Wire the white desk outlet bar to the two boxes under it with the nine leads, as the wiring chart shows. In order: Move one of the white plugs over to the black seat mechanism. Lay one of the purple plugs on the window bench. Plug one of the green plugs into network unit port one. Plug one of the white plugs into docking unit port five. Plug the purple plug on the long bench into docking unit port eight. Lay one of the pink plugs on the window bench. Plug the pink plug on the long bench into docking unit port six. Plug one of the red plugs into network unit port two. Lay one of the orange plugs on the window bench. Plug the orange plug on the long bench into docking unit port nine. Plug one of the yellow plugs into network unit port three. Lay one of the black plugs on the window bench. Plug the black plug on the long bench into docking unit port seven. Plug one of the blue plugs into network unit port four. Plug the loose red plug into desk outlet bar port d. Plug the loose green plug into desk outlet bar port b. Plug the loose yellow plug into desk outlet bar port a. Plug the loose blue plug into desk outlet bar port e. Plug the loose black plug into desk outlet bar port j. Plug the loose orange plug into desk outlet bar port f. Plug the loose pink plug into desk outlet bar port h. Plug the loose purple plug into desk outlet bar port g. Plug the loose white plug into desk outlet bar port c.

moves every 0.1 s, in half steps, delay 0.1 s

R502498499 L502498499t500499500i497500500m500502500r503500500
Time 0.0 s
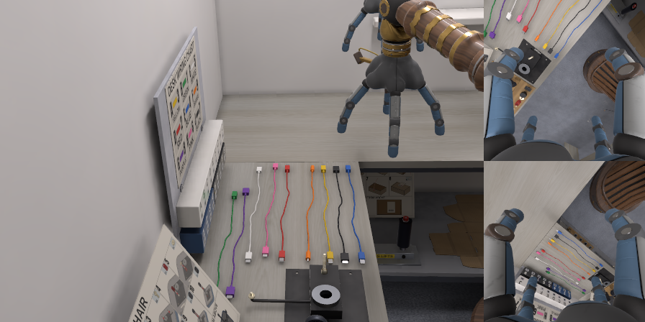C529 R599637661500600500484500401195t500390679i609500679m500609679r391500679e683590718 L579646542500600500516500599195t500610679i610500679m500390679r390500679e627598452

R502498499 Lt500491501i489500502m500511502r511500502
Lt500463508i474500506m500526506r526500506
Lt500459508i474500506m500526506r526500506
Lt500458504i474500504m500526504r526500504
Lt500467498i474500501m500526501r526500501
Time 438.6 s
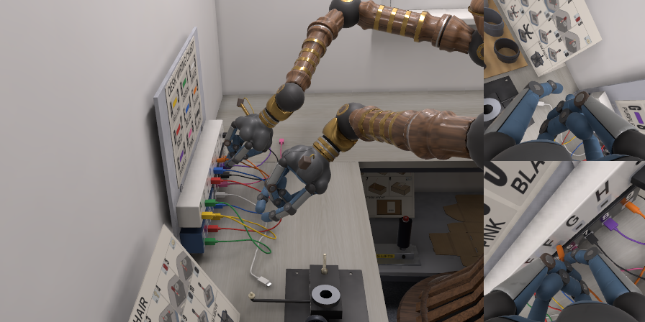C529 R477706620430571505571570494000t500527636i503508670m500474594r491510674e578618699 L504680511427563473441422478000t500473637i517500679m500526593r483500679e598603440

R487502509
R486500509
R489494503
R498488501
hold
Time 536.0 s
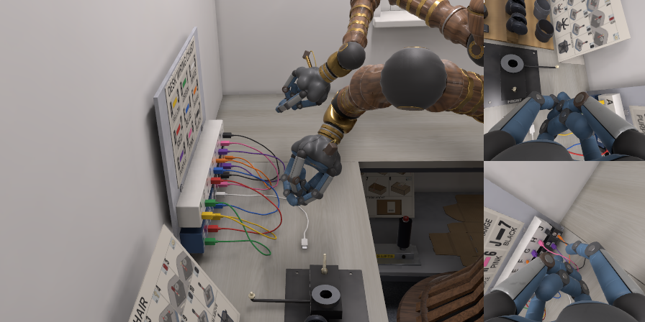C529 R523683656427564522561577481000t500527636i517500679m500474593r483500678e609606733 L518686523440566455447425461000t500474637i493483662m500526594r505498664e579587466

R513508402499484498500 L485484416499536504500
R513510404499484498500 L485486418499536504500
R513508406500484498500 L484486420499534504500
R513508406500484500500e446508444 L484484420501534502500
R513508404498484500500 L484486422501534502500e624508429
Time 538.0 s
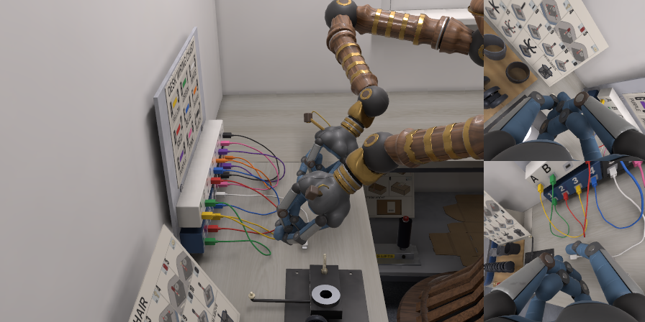C529 R533701569436568464559573534000t500527636i517500679m500474593r483500678e575620694 L509680488423563493437423494000t500473637i493483662m500526594r505498664e633589431

R500532508498462500500
R498530510498464500500
R498532510498464500500
R498530510498462500500
R498532510500462500500
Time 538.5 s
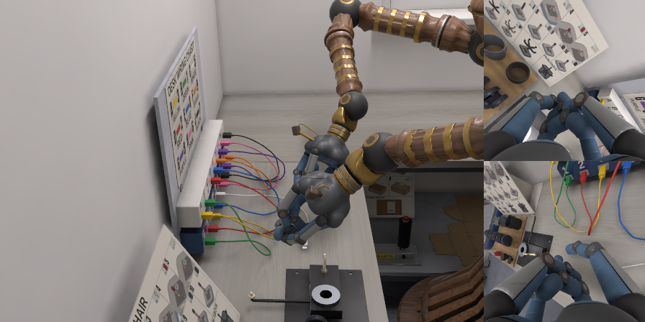C529 R533710569452568444544573552000t500527637i517500679m500474593r483500678e580619703 L509680488423563493437423494000t500473637i493483662m500526594r505498664e633589430

R498532508500464500500
R497530505498464500500
R496530507498464500500
R497532505500464500500
R497530505500464500500
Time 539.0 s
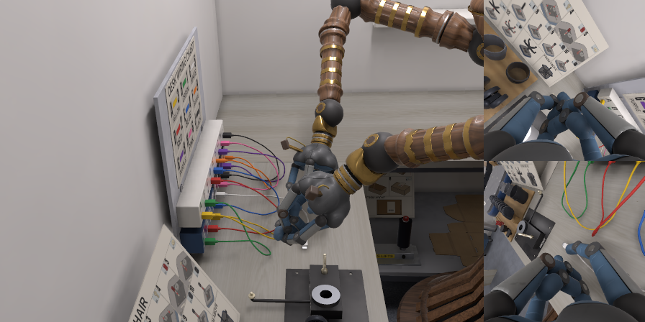C529 R532719569474568431524574563000t500527636i517500679m500474593r483500678e578607694 L509680488423563493437423494000t500473637i493483662m500526594r505498664e633589430

R497528503500466500500
R497526503500468500500
R499522504500474500500
R501514504502482500500
R501506502e493504480
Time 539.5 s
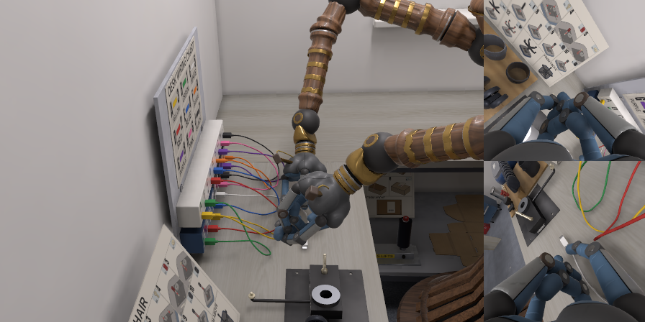C529 R532727570494567426505574567000t500527637i517500679m500474593r483500678e575602680 L509680488423563493437423494000t500474636i493483662m500526594r505498664e633589431

R502500500500498500500
hold
hold
hold
hold
hold
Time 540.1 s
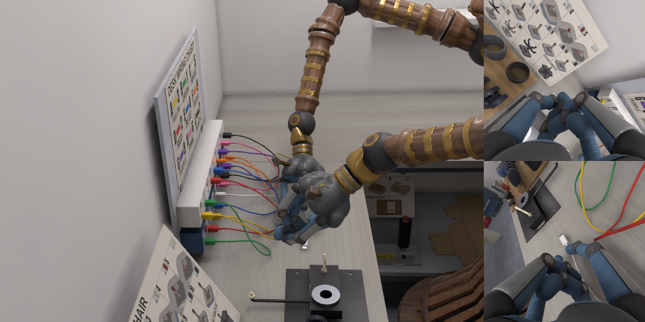C529 R532727570496568427503574568000t500527636i517500679m500474593r483500678e574603680 L509680488423563493437423494000t500473637i493483662m500526594r505498664e633589431

hold
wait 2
L503496505
L505496505
hold
hold
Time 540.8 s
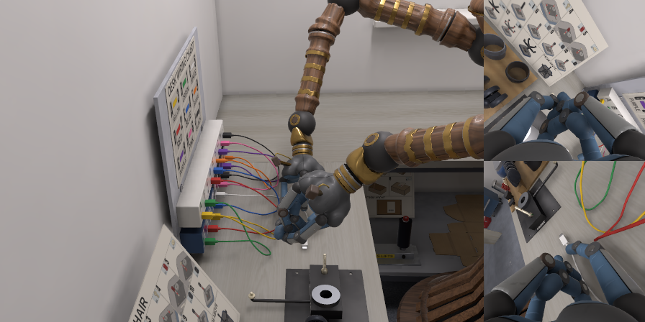C529 R532727570496568427503574568000t500527636i517500679m500474593r483500678e574603680 L509680488423563493437423494000t500474636i493483662m500526594r505498664e633589431

hold
R501508494
R501516486500502500500
R501524478502504499500e486534488
R500528475502504499500e485540486
R498528481e486536482
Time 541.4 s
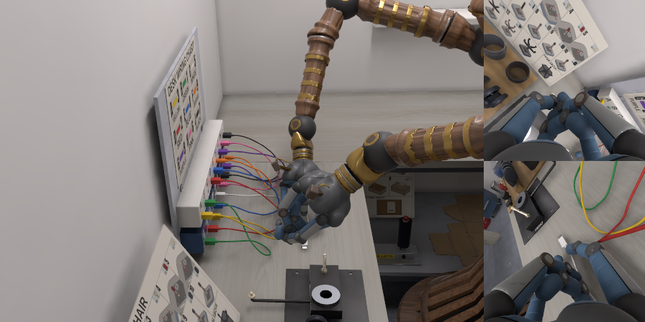C529 R531732566495569427505573568000t500527637i517500679m500474593r483500678e572609678 L509680488423563493437423494000t500473637i493483662m500526593r505498664e633589431

R500524490500502502500e490528489
R502520492
R502514492
R503514497
R502518500i501503501r499502502
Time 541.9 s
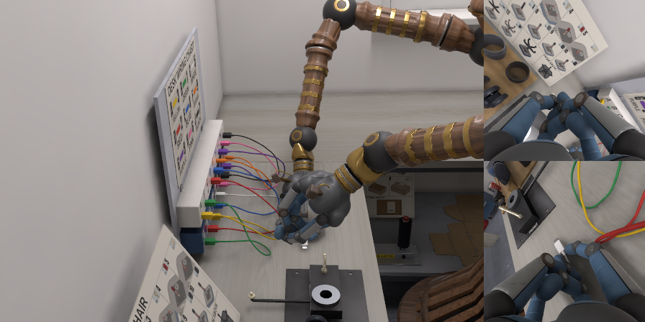C529 R531737563494568427505573568000t500527636i516498678m500474593r484498678e570614677 L509680488423563493437423494000t500473637i493483662m500526594r505498664e633589431

R502516500i502507502r497506503
Ri505513504r495512505
Ri507518504r492518505
Ri510518505r489518505
Ri512518505r486518505
